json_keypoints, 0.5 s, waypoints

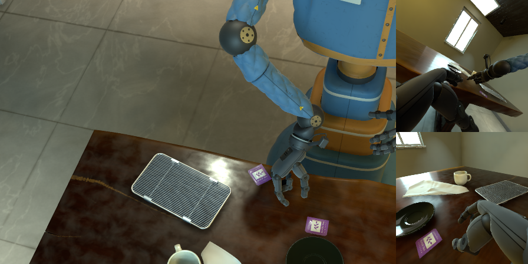R 536 -91 820, 47 39 -79, 55 -83 -8, 23, tips 17 19 123, 26 73 125, 6 44 75, -13 40 67. L 272 83 833, 21 -94 -27, -97 -16 -19, 96, tips 17 13 122, 29 -106 123, 6 -107 125, -18 -107 121. Camera 1322 14 2271, -52 -24 -82, -30 95 -9
{"right": {"points": [479.7, -137.7, 915.0, 523.8, -72.8, 821.7, 547.6, -108.4, 818.1], "thumb": [17.0, 19.1, 123.5], "index": [25.9, 73.3, 124.8], "middle": [5.6, 43.9, 75.1], "ring": [-13.1, 40.3, 66.8]}, "left": {"points": [246.5, 195.7, 865.5, 215.6, 73.5, 822.3, 327.9, 92.4, 844.2], "thumb": [16.8, 12.6, 122.0], "index": [29.1, -106.0, 123.5], "middle": [5.6, -106.9, 124.6], "ring": [-18.0, -107.0, 121.0]}}

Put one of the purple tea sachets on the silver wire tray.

{"right": {"points": [509.0, -74.0, 902.2, 560.5, -10.5, 811.8, 581.5, -47.6, 807.9], "thumb": [17.0, 19.3, 123.5], "index": [25.9, 73.0, 125.0], "middle": [5.6, 43.2, 75.1], "ring": [-13.1, 40.3, 67.1]}, "left": {"points": [246.6, 196.1, 865.2, 215.7, 73.9, 821.9, 328.0, 92.7, 844.0]}}
